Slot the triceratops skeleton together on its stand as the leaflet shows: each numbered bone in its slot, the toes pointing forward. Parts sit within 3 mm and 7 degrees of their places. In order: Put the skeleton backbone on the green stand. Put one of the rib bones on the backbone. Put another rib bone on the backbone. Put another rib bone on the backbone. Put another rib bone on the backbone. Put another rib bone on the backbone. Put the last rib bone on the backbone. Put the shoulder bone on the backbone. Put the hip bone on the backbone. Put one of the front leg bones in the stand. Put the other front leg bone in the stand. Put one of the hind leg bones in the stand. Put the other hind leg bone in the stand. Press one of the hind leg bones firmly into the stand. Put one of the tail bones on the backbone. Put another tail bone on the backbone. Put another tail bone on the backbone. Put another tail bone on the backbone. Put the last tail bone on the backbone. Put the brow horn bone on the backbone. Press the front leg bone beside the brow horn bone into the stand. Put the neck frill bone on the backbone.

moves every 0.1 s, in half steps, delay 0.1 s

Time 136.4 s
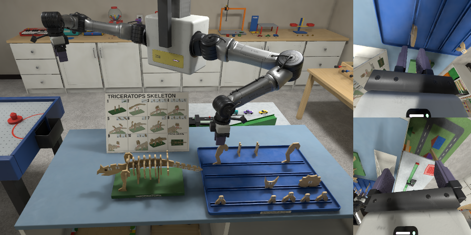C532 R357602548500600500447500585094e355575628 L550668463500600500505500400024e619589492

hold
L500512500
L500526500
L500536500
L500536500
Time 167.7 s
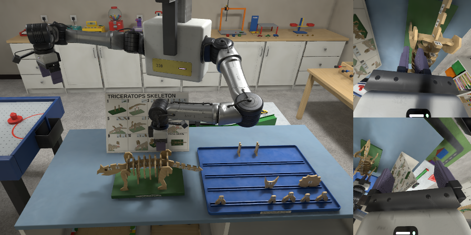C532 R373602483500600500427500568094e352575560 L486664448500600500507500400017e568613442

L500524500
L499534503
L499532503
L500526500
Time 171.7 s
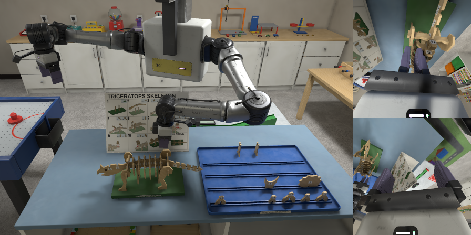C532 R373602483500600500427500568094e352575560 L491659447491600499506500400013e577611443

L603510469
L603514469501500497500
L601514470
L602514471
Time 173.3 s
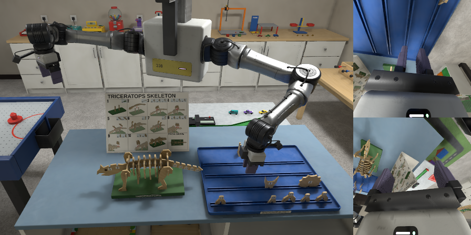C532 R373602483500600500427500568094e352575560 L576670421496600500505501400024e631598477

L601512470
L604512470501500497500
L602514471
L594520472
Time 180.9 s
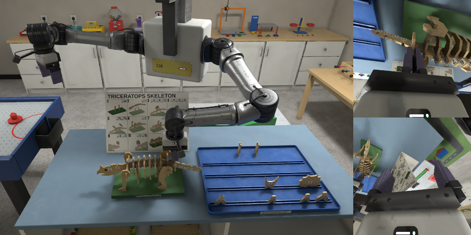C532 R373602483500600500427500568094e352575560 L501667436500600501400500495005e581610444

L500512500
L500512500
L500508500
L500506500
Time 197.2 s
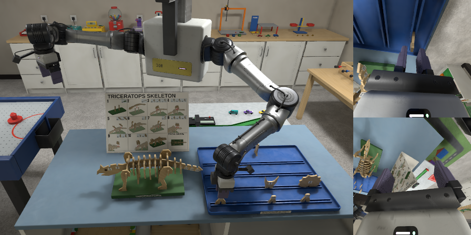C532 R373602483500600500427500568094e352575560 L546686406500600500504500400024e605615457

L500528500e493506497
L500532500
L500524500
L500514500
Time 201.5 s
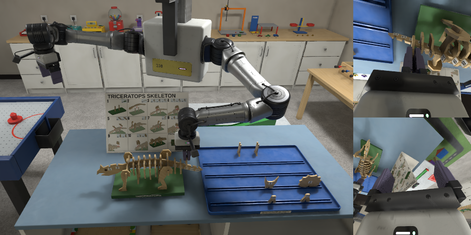C532 R373602483500600500427500568094e352575560 L513668437500600500400500494005e593609448

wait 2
L500502500
L500506500
L500510500
L500512500
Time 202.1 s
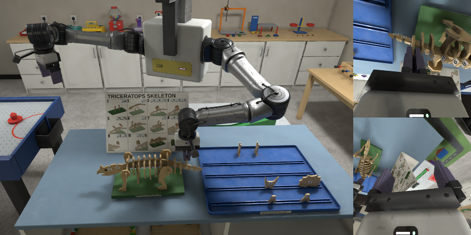C532 R373602483500600500427500568094e352575560 L513668437500600500400500494005e593609448

L500512500
L500510500
L500510500
L500510500
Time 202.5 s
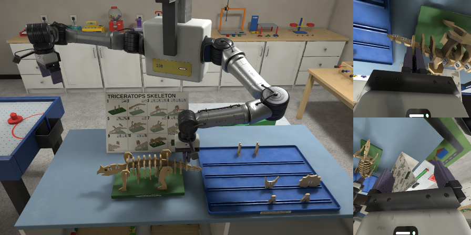C532 R373602483500600500427500568094e352575560 L513671437500600500400500494005e592610448

L500512500
L500510500
L500510500
L500510500
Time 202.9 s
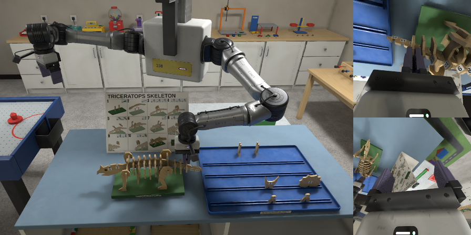C532 R373602483500600500427500568094e352575560 L513673437500600500400500494005e592611449

L500510500
L500506500
L501504502
hold
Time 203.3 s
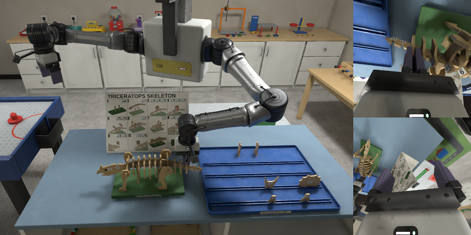C532 R373602483500600500427500568094e352575560 L513675437500600500400500494005e592612449

hold
hold
L500500500500500500510
L500500500500500500508
hold
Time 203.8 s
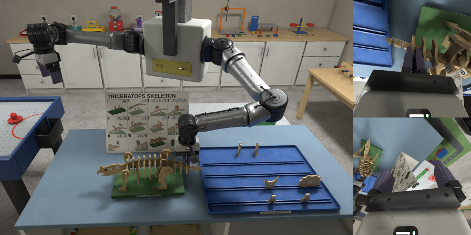C532 R373602483500600500427500568094e352575560 L513675437500600500400500494006e592612449

hold
hold
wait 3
L500482500
L502464499
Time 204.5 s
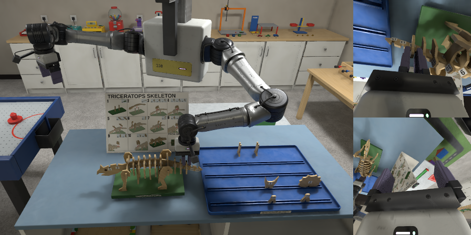C532 R373602483500600500427500568094e352575560 L513675437500600500400500494013e592612449

L516446495500494500500
L534442490500486500511
L564462486500476500500
L589490480500466500500
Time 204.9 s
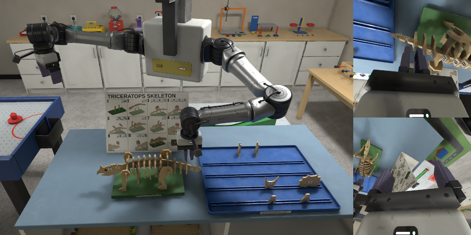C532 R373602483500600500427500568094e352575560 L516665437500600500401500490013e596608449

L602510479502462499500
L604514478500462500500
L601514477500462500500e569482551
L601514477500462500500e565478551
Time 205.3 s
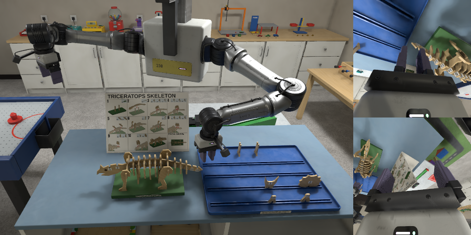C532 R373602483500600500427500568094e352575560 L536665432500600500406500465024e612605458

L603512476500462500500e557478549
L604514478500462500500
L602514479500460500500
L601514480500462500500
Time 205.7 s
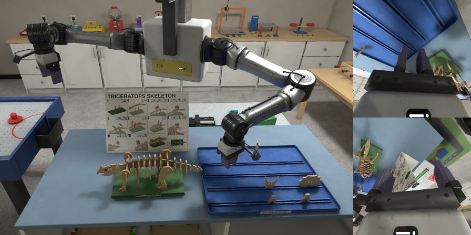C532 R373602483500600500427500568094e352575560 L557668427499600500419499441024e624600469

L601512477499462498500
L603512476499462498500
L601512477500462500500
L601512477500462500500
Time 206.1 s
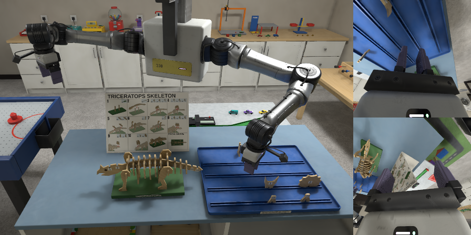C532 R373602483500600500427500568094e352575560 L578671423500600500439500421024e632597478

L601514477500462500500
L601512477500462500500
L602512479499462498500
L602512479499462498500
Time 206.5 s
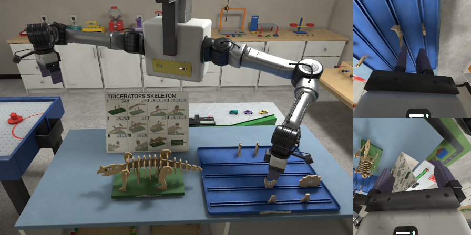C532 R373602483500600500427500568094e352575560 L599673418499600500462500407024e636595484

L601514477500462500500
L598514476500462500500
L591518479499466498500
L579526484499470498500
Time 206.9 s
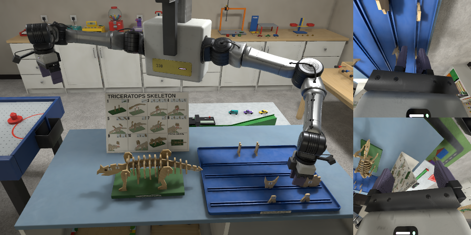C532 R373602483500600500427500568094e352575560 L620676413499600500489500401024e637595485

L550538490500480500500
L523544495e486514478
L506540499
L501524497499500498500
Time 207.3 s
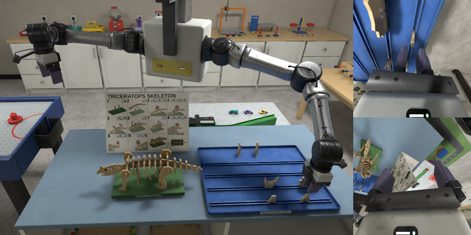C532 R373602483500600500427500568094e352575560 L632683411499600500504500400024e635598482

L501514502
hold
hold
hold
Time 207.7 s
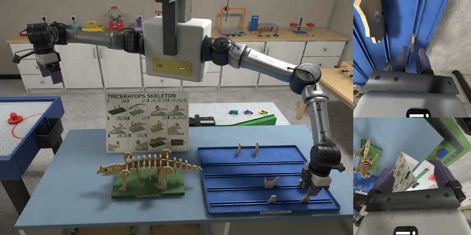C532 R373602483500600500427500568094e352575560 L632687411500600500504500400024e634599481

L500514500
L500528500
L498532501
L500524500
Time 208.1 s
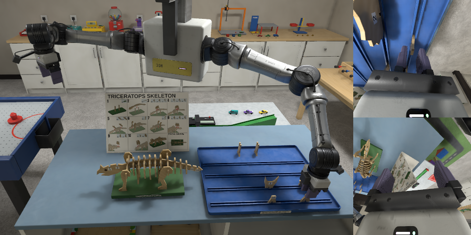C532 R373602483500600500427500568094e352575560 L632690411500600500504500400024e633601480

hold
L500504500
hold
L500500500500500500476
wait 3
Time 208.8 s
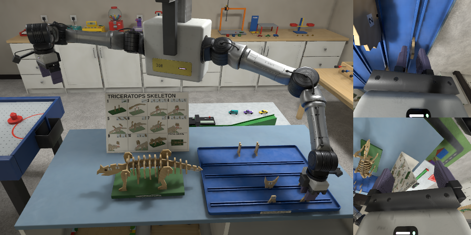C532 R373602483500600500427500568094e352575560 L632693410500600500504500400024e632602479

hold
hold
hold
hold
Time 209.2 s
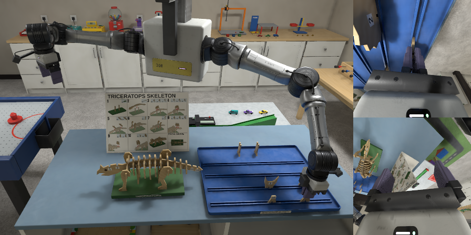C532 R373602483500600500427500568094e352575560 L632693410500600500504500400005e632602479

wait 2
L500484500
L497466499
L486448504500506500500
L469442507500514500500
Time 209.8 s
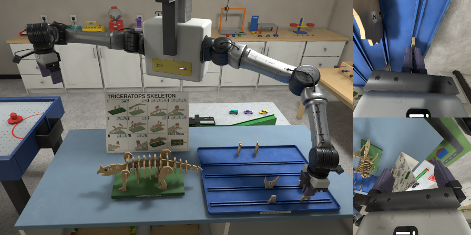C532 R373602483500600500427500568094e352575560 L631688410500600500504500400005e633601480

L440450514500524500500
L416466520500532500500
L402478524501538502500
L402482524503538501500
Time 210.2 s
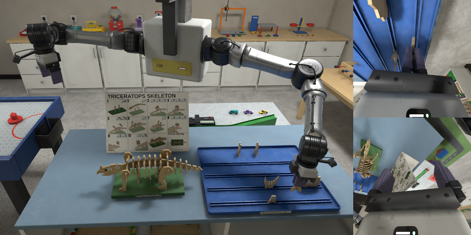C532 R373602483500600500427500568094e352575560 L618679414501600499485499401005e636596484

L402482521501538502500
L401482522500538500500
L402482524500538500500
L402480524500540500500
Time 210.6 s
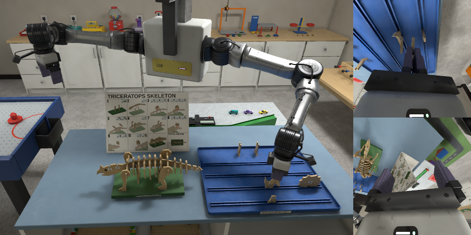C532 R373602483500600500427500568094e352575560 L597675419501600500459500409005e636596484

L403480523501540502500
L403482523501538502500e477506467
L403482523500538500500
L402482524500538500500
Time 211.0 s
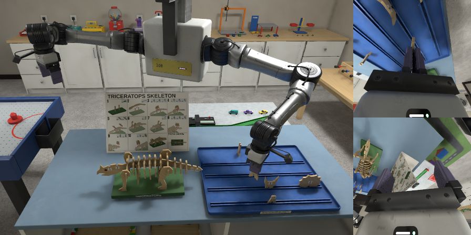C532 R373602483500600500427500568094e352575560 L577671423500600500435500424005e632597479

L402482524500538500500
L403482523500538500500
L403480523500540500500
L402482524503540501500e452510450
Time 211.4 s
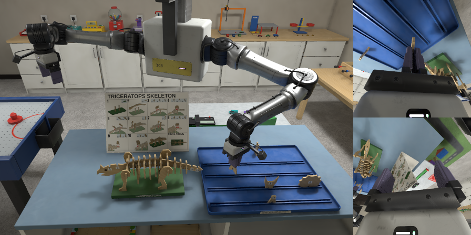C532 R373602483500600500427500568094e352575560 L557667428500600499417500445005e626600471

L402482524501538502500
L403480523500538500500
L403480523500538500500
L403484523500538500500
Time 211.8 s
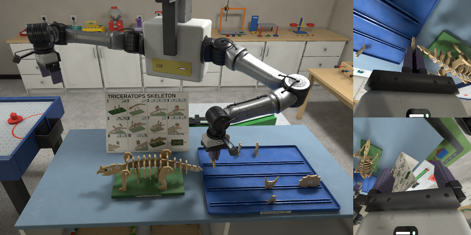C532 R373602483500600500427500568094e352575560 L537663433500600499405500470005e615603461

L414494521500534500500
L428506517500528500500
L457524510500518500500
L480538505
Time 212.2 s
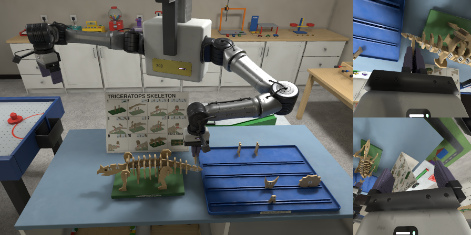C532 R373602483500600500427500568094e352575560 L520663437500600499400500492005e601606452

L495536503501502502500e492510498
L498526501
L501512497
hold
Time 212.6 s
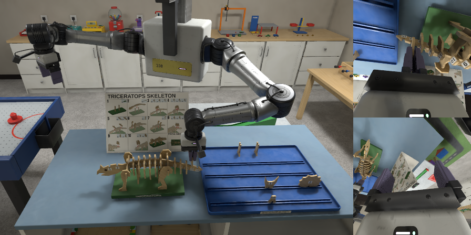C532 R373602483500600500427500568094e352575560 L519669438500600500400500494005e598608451

hold
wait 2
L498502501
L498506501
L500510500
